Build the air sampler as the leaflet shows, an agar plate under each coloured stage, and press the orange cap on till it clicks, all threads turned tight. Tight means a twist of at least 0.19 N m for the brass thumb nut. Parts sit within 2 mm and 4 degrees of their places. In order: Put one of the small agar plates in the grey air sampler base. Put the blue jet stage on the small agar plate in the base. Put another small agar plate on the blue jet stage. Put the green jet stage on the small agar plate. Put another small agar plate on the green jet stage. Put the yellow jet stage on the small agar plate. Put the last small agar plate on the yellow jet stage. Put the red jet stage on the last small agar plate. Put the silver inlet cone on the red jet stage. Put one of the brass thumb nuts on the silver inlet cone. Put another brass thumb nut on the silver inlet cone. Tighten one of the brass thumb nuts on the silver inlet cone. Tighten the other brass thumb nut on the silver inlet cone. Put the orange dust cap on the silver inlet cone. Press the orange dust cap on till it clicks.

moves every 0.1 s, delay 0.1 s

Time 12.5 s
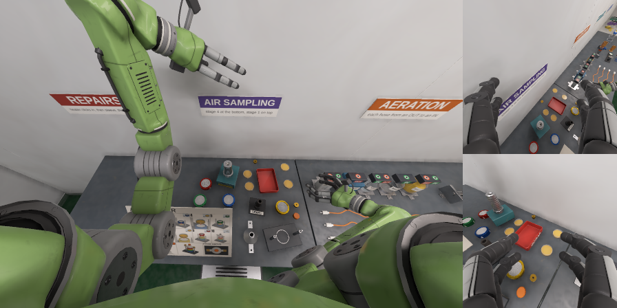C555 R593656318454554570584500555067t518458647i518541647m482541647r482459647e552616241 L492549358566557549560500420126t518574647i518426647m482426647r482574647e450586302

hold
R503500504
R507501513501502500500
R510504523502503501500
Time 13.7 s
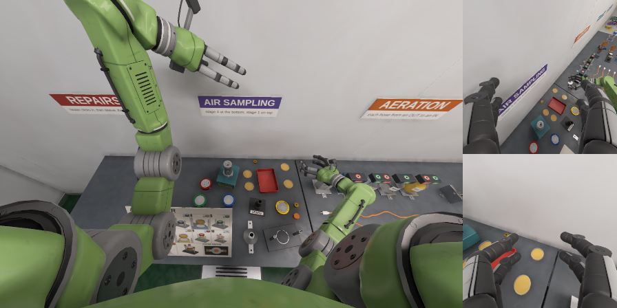C555 R598666354468542585593500536067t518458647i518541647m482541647r482459647e561624251 L492549358566557549560500420126t518574647i518426647m482426647r482574647e450586301

R477537533506512501500
R479543525505511501500
R483546517505509500500
R490544508503506500500
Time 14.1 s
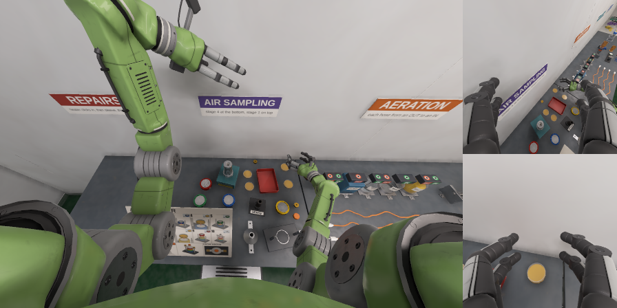C555 R590682370481534592598500520067t518458647i518541647m482541647r482459647e560630254 L492549358566557549560500420126t518574647i518426647m482426647r482574647e450586301

R496539502502504500500
R499528500
R499518499
R499508499
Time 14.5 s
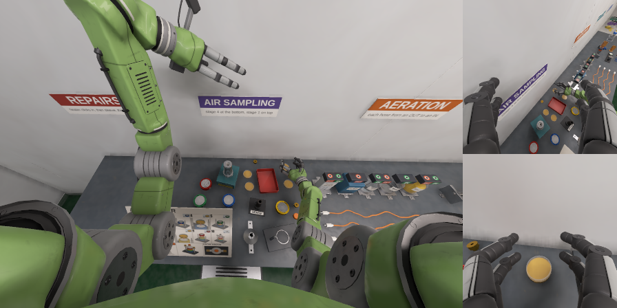C555 R587698372487531594599500514067t518458647i518541647m482541647r482459647e561635259 L492549358566557549560500420126t518574647i518426647m482426647r482574647e450586301

R499502498
hold
hold
R498504500
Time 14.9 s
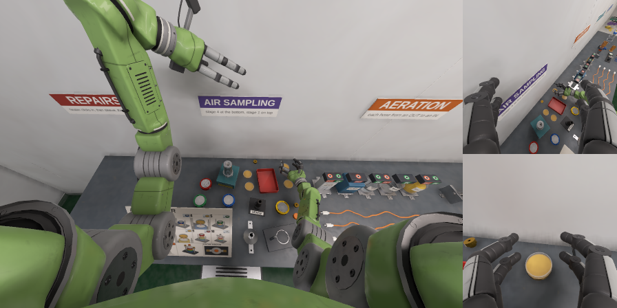C555 R587701372487531594599500514067t518458647i518541647m482541647r482459647e562635260 L492549357566557549560500420126t518574647i518426647m482426647r482574647e450586301

R497509502
R497512502
R498514500t500503500i500497500m500497500r500503500
R499512499t500508500i500492500m500492500r500508500
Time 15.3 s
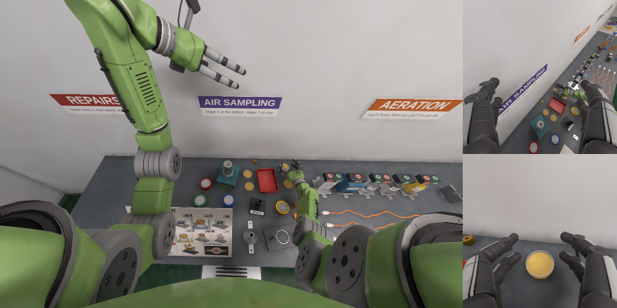C555 R586704373487531594599500514067t518458647i518541647m482541647r482459647e563636263 L492549358566557549560500420126t518574647i518426647m482426647r482574647e450586301

R500508499t500512500i500488500m500488500r500512500
R500504499t500512500i500488500m500488500r500512500
Rt500512500i500488500m500488500r500512500
Rt500501499i500498499m500496499r500504499
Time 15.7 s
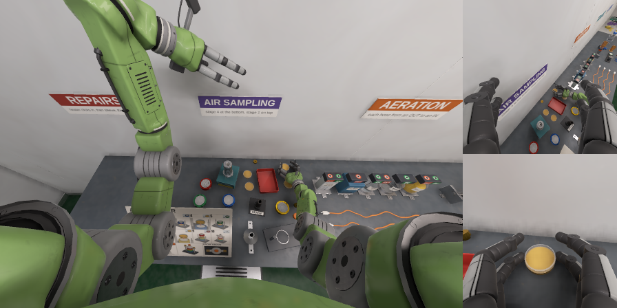C555 R586708373487531594599500514046t518469647i518531647m482533647r482467647e565635266 L492549357566557549560500420126t518574647i518426647m482426647r482574647e450586301

Rt500499499i500499499m500494498r500506498
hold
hold
hold
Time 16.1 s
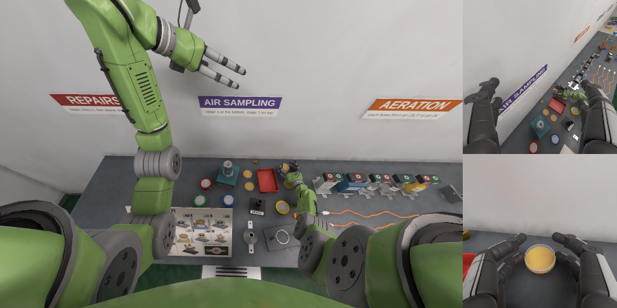C555 R586708373487531594599500514040t518472646i518527646m482533647r482467647e565635266 L492549358566557549560500420126t518574647i518426647m482426647r482574647e450586301

hold
hold
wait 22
R499492499
R499484498500499500500
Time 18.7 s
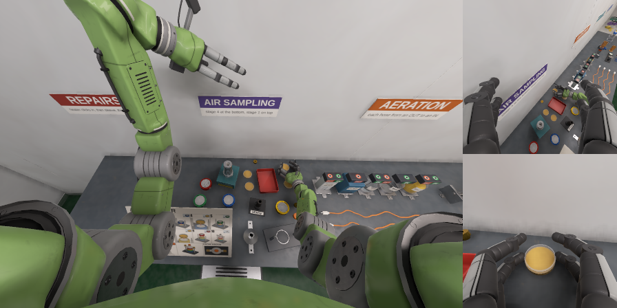C555 R586708373487531594599500514039t518472646i518527646m482533646r482467646e565635266 L492549358566557549560500420126t518574647i518426647m482426647r482574647e450586301

R497474497500495500500
R494466496500492500500
R488459493500488500500
R482455490500485500500
